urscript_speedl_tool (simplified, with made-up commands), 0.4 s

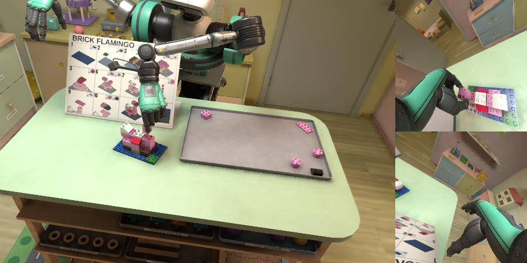R -455 393 965, 0 100 0, -29 0 -96, 96, tips 15 -12 123, 21 106 124, 4 106 125, -13 107 122, -28 104 102. L -117 584 730, 1 100 0, -21 0 98, 16, tips 15 -24 124, 15 -65 125, 7 -45 63, -10 -42 56, -22 -42 51. Base. Camera 1499, 5 63 77, 100 -7 0

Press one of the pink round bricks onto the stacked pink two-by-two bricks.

right: speedl(in_tool([0.000, 0.000, 0.000, 0.00, 0.00, 0.00]), a=5)
right: rq_move(0)
right: set_thumb([0.000, 0.000, 0.000])
right: set_index([0.000, 0.000, 0.000])
right: set_middle([0.000, 0.000, 0.000])
right: set_ring([0.000, 0.000, 0.000])
right: set_little([0.000, 0.000, 0.000])
left: speedl(in_tool([-0.003, 0.001, 0.054, 0.00, 0.00, 0.00]), a=5)
left: rq_move(253)
left: set_thumb([0.000, 0.000, 0.000])
left: set_index([0.000, 0.000, 0.000])
left: set_middle([0.000, 0.000, 0.000])
left: set_ring([0.000, 0.000, 0.000])
left: set_little([0.000, 0.000, 0.000])
set_base([0.000, 0.000, 0.000])
